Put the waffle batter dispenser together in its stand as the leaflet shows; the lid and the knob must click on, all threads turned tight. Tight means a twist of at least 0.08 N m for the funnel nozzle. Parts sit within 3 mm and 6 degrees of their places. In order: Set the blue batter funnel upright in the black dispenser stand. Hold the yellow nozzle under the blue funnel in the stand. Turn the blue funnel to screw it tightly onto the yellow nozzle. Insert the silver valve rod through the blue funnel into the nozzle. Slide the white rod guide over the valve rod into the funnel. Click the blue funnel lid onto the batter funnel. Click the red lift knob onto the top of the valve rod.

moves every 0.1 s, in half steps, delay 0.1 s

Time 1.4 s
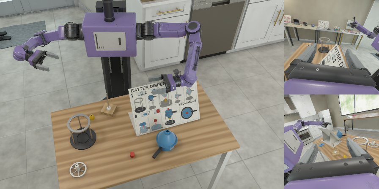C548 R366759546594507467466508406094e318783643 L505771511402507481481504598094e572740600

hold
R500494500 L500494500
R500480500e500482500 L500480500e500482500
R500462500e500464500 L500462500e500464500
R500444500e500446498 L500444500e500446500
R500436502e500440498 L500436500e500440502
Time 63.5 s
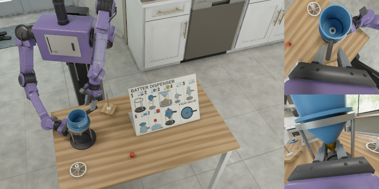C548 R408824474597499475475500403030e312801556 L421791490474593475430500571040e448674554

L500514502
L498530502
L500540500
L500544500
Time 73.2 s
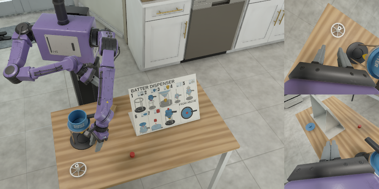C548 R436780521573565481481493402005e313761527 L432805434471593476437500578040e452708517

R436380421495528493500
R433388409497528496500
R434400401502526498500
R433416389506526501500
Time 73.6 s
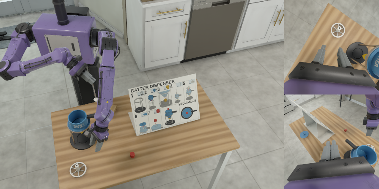C548 R426762510572561467466490406005e306752525 L432805434471593476437500578040e452708517

R433432379511524502500
R436452370513520504500
R437472366515518505500e496478499
R448504378515514505500
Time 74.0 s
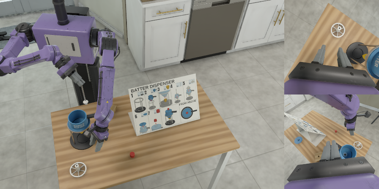C548 R416750492567564461454494411005e301745525 L432805434471593476437500578040e452708517

R459532396513512506500
R474564432
R487586464
R493602487
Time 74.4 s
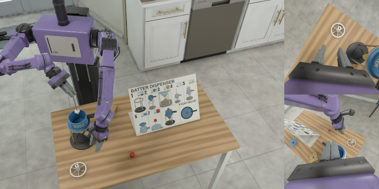C548 R408752475562569462449499414005e302745525 L432805434471593476437500578040e452708518

R498604498
R498596500
R498578500
R500552502
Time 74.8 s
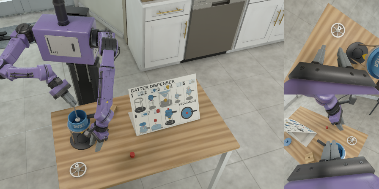C548 R407768473562569462448499415005e300753527 L432805434471593476437500578040e452708518

hold
R500510502500500502500
hold
hold
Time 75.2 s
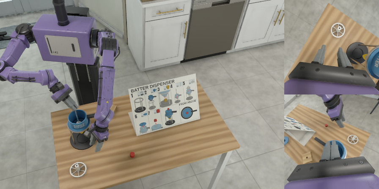C548 R407775473562569462448499415005e299757527 L432805434471593476437500578040e452708518

hold
R500518500
R502536500
R502548500
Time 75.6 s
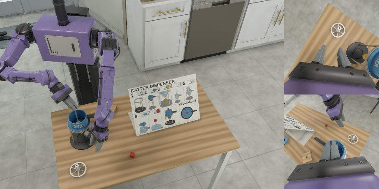C548 R407775473561569462448499415005e299757527 L432805434471593476437500578040e452708518

R502546502500500498500
R500538502
R500534502
R500530500
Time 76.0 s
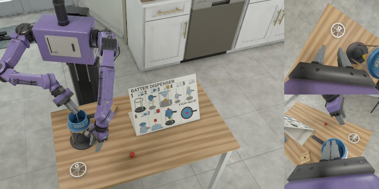C548 R408782473561569462448500415005e299760528 L432805434471593476437500578040e452708518

R500526500
R500520500
hold
hold
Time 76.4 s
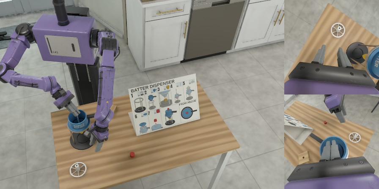C548 R408787473562569462448500415005e299763529 L432805434471593476437500578040e452708518

hold
hold
R500500500500500500524
hold
hold
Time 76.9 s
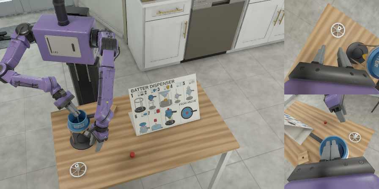C548 R408787473562569462448499415007e299763529 L432805434471593476437500578040e452708518

hold
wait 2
R485480509 L483514495500494502505
R469458516 L462528491500486502500
R443432519500502500500 L435548482498478502500
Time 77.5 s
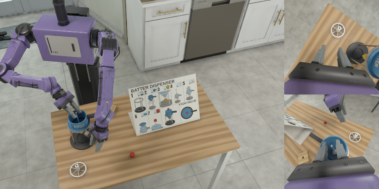C548 R408787473562569462448500415029e299763529 L432805434471593476437500577045e452708517

R423420513500506500500 L416560478498474500500
R406426480500512500500 L405568474498472500500
R399440440500520500500e452474514 L407568471498474502500
R398456404500524500500 L420560475498476502500
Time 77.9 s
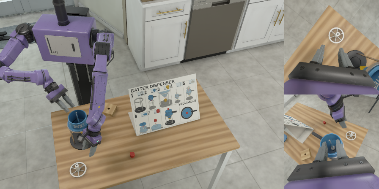C548 R398776475561569460446499416029e290758531 L421814431473592472428500569045e442713514

R399472387500526500500 L437548478496482503500
R406492384500526500500 L460530485
R411510391500524500500 L478516492498494500500
R427526410500520500500
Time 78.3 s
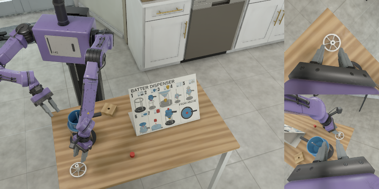C548 R382771460555569453435500424029e285755532 L410822428476592469421500561045e433721511

R444534433498516500500
R466530460
hold
L500498502
